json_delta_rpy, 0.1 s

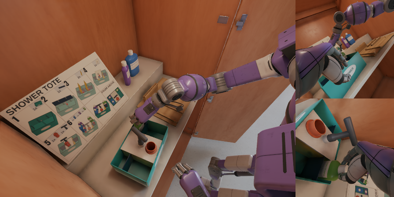R 511 72 161, 58 -10 -81, 19 98 2, 22, tips 15 27 124, 20 64 125, 3 64 125, -12 59 122. L 249 180 126, 48 -33 -81, -67 46 -59, 22, tips 15 -28 124, 21 -66 125, 4 -65 125, -13 -66 122. Base. Camera 257 346 697, 39 -55 -74, -86 -51 -7

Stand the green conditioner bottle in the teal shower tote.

{"right": {"position": {"x": -0.5, "y": 0.0, "z": 0.2}, "grip": 0.08}}
